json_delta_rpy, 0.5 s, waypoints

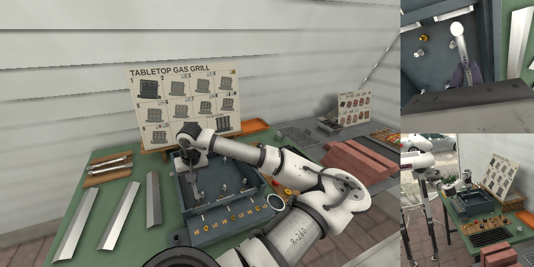R 554 -95 967, 0 1 -100, 1 100 1, 17. Base. Head -19 38. Camera 252 -28 1440, 75 -25 -62, -32 -95 0

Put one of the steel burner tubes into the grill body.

{"arm": {"position": {"x": -1.2, "y": -1.5, "z": -21.2}, "rotation": {"roll": -0.1, "pitch": -0.1, "yaw": 0.0}, "grip": 0.00}, "base": {"forward": -0.2, "left": 0.0, "turn_left": 0.0}}
